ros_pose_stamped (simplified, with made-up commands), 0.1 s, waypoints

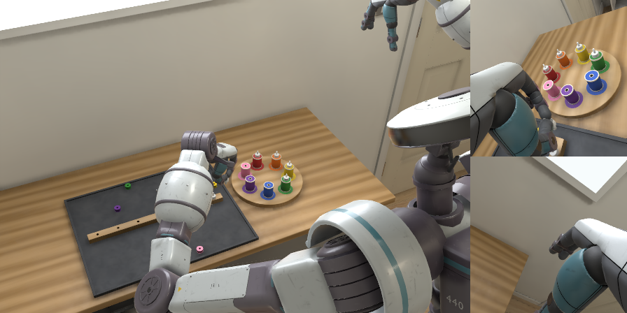R 695 -401 531, 0 0 -100, 99 -14 0, 119, tips 21 -14 152, 30 130 154, 6 130 155. L 750 98 124, 2 -2 -100, -58 81 -3, 0, tips 24 -48 133, 28 -68 135, 9 -55 79. Camera -356 694 1272, 66 -38 -64, -49 -87 1
right_pose: {position: {x: 0.6946, y: -0.4006, z: 0.5313}, orientation: {x: 0.754, y: 0.656, z: 0.000, w: 0.001}}
right_gripper: {position: 0.1190}
right_thumb: {thumb_x: 0.0213, thumb_y: -0.0136, thumb_z: 0.1519}
right_index: {index_x: 0.0299, index_y: 0.1296, index_z: 0.1536}
right_middle: {middle_x: 0.0058, middle_y: 0.1303, middle_z: 0.1545}
left_pose: {position: {x: 0.7502, y: 0.0981, z: 0.1243}, orientation: {x: -0.307, y: 0.952, z: -0.015, w: 0.007}}
left_gripper: {position: 0.0000}
left_thumb: {thumb_x: 0.0242, thumb_y: -0.0480, thumb_z: 0.1326}
left_index: {index_x: 0.0280, index_y: -0.0681, index_z: 0.1347}
left_middle: {middle_x: 0.0087, middle_y: -0.0554, middle_z: 0.0785}

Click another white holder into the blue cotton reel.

right_pose: {position: {x: 0.6949, y: -0.4003, z: 0.5312}, orientation: {x: 0.758, y: 0.653, z: 0.001, w: 0.001}}
right_thumb: {thumb_x: 0.0212, thumb_y: -0.0135, thumb_z: 0.1519}
left_pose: {position: {x: 0.7353, y: 0.0449, z: 0.1292}, orientation: {x: -0.325, y: 0.946, z: 0.003, w: 0.000}}
left_thumb: {thumb_x: 0.0250, thumb_y: -0.0531, thumb_z: 0.1300}
left_index: {index_x: 0.0283, index_y: -0.0641, index_z: 0.1327}
left_middle: {middle_x: 0.0088, middle_y: -0.0555, middle_z: 0.0786}
